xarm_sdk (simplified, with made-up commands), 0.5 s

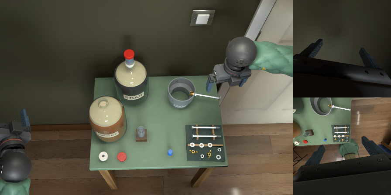R 739 4 379, 0 0 -100, 0 -100 0, 110. L 759 746 440, 97 20 -13, -2 61 79, 110. Base. Camera 299 372 1297, 44 -8 -90, -19 -98 0
right.set_servo_cartesian([739.4, 3.9, 378.6, 179.9, 0.1, 0.0])
right.set_gripper_position(850)
left.set_servo_cartesian([759.4, 745.8, 440.0, 99.2, 36.9, 107.3])
left.set_gripper_position(850)
base.move(0.0, 0.0, 0.0)

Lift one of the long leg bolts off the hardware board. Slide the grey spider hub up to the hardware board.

right.set_servo_cartesian([739.4, 3.7, 378.4, 179.9, 0.2, 0.0])
left.set_servo_cartesian([781.0, 715.7, 485.8, 81.5, 19.9, 89.6])
